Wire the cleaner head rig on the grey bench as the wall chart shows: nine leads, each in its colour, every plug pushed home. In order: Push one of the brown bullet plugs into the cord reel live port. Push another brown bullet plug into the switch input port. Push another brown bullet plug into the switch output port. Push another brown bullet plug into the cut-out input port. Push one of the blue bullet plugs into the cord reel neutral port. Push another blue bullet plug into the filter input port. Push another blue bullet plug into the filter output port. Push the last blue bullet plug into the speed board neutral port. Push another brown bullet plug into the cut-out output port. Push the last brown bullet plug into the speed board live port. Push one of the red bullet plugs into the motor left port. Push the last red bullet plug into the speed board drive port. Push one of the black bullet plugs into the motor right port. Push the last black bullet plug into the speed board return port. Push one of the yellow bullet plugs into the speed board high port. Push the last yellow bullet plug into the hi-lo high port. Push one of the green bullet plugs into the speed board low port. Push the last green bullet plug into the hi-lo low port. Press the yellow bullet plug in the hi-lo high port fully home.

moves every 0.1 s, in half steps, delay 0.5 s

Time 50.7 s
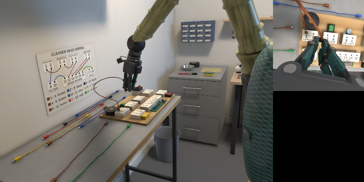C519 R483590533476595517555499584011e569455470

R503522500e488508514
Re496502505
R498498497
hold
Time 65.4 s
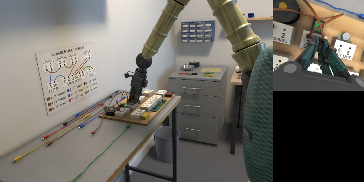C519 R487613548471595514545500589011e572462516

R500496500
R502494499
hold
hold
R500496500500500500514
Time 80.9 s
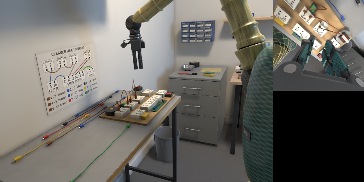C519 R493568569512599501489500599030e578460518

R438542558505446494500
R449556548504448499500
R459564536503452500500
R470562523501458502500
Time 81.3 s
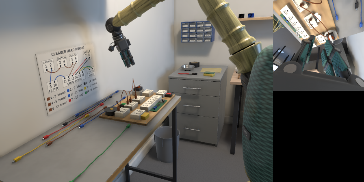C519 R479567582535592516457500590030e556472520

R480554517501464502500
R488542511501472502500
R493530507501480502500
R497516502
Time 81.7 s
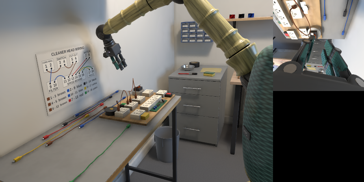C519 R466577593530590532426501568030e548481526

R500506500
R499500498500498500500
hold
hold
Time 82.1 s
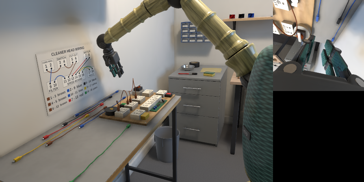C519 R462587597522590538412501548030e548483529

R497502507508496497494
R496508515519492492500
R492518523528488488500
R489528532536486485500
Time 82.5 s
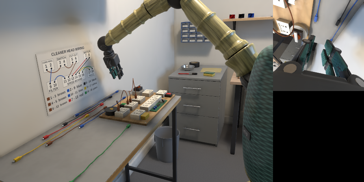C519 R462589597520590539411500545030e548484529

R488536542543484485500
R489542544546482485500e419548430
R488546542546480485500
R488548542547482487500
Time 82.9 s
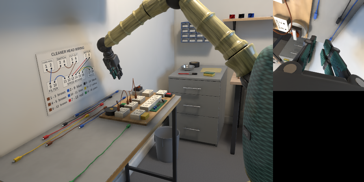C519 R461590600522585548409500541024e542485523

R487550544545484488500
R486552546540486491500
R489550544528492495500
R490544539515496497500
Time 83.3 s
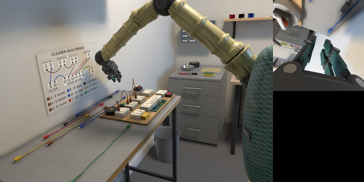C519 R459599609523563574405500530024e525496509

R495536531509498499500
R496526522
R497514510
R500502503
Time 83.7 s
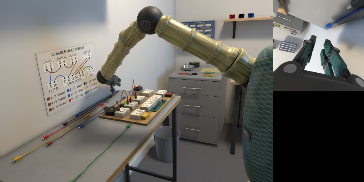C519 R456610619519536591402500520024e508516498

hold
hold
R502512499500504500500
R502522499500506500500
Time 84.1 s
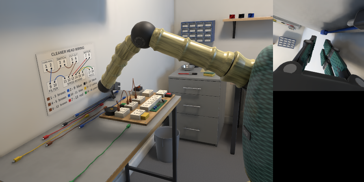C519 R454617626518531593402500519023e505525500

R497526500502504499500
R494520499
R494510499
R496508501500500500476
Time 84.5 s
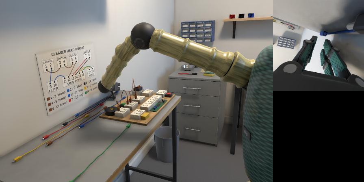C519 R454617626518531593402500519024e504525500

hold
R497506500
hold
hold
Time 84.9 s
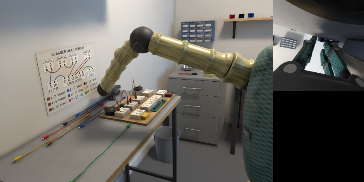C519 R454621626521530593402500522023e503529501

hold
R508484497497502500500e513474508
R515458494488502501500
R525426490477500506500
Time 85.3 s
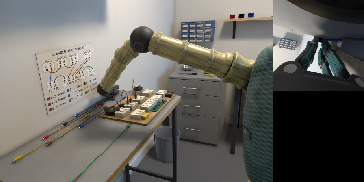C519 R454621626520531593402500521011e503529501

R534410486469500507500
R539408482457502508500e595370541
R541418481448502510500e603380542
R538422478446502511500e609396551
R538424478446502511500e623410577
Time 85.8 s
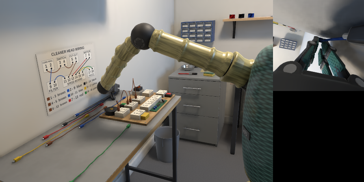C519 R456616625520536591402500522011e510516504

R540426477446506511500
R544430476448512512500
R544434476449518514500
R543434475449524514500
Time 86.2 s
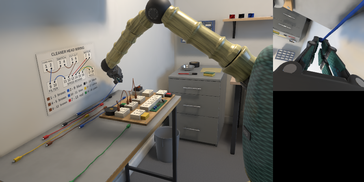C519 R464597621517565574402501522011e531490512

R545436473452526515500
R545438473453526516500
R545442473453526521500
R539446480454526522500
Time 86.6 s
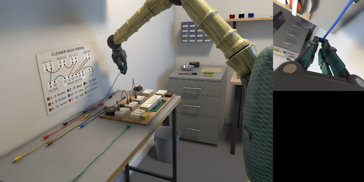C519 R473582616513589543404501528011e559478532

R526460509456526524500
R508476543460528523500
R490492580471536518500
R477498597484542511500
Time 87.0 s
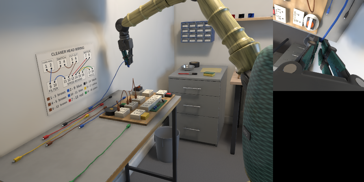C519 R483568610506600507411502545011e580476546

R476504532495546506500
R483510441500548503500
R490504375503544500500
R493500341504540499500
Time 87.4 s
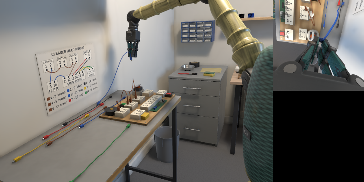C519 R486560618485596476424504565011e591485561

R490502329504538499500
R488504327502538499500
R487508336502538499500
R486514348500538500500
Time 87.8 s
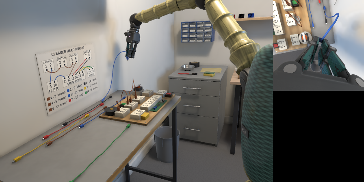C519 R483564619475594478447505585011e593477553

R488522362497536500500
R490528378496536501500e464480418
R490534392496538501500e461480396
R491544396494538499500e461484381
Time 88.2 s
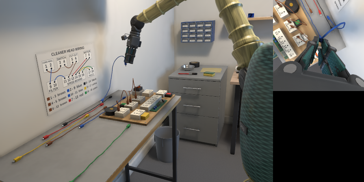C519 R481567584470595489474503597011e594458525

R492552388497540500500
R492568391500542500500
R491590428500536500500
R495602479500528500500
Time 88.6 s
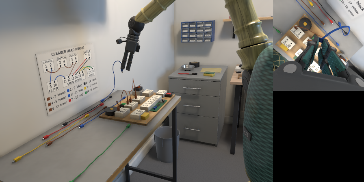C519 R478571547468595500507503600011e586452500

R501598504498518501500
R502576499498508501500
R501552494500504500500
R502540499
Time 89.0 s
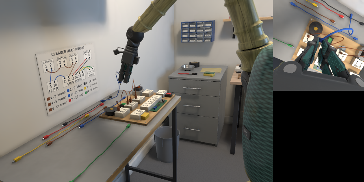C519 R476583526469595508534503594011e573453477

R501524502
hold
hold
hold
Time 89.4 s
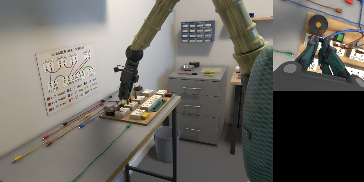C519 R476602525470595511545504589011e562459480

hold
R502512499504500499500
R503524498506500498500
R502522496
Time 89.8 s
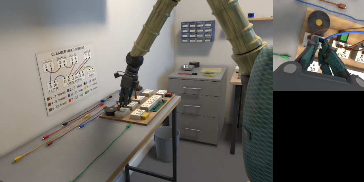C519 R476607525470595511545504589011e560460481

R500514500
R501514502
R500518500
R500522500
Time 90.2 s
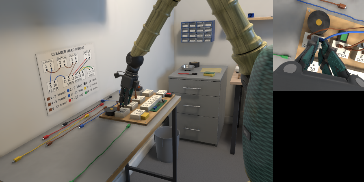C519 R476608525471595512545502589011e557461479

R500524500
R500520500
hold
hold
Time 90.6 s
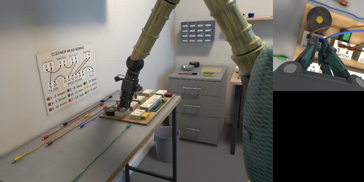C519 R476612525470595513545502589011e556462481

R500508500
R500498500
R500496500
hold
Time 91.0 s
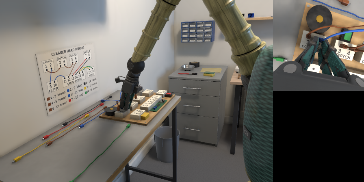C519 R476613525469594514545501589011e555462482

hold
R500498500500500500515
R500500500500500500510
hold
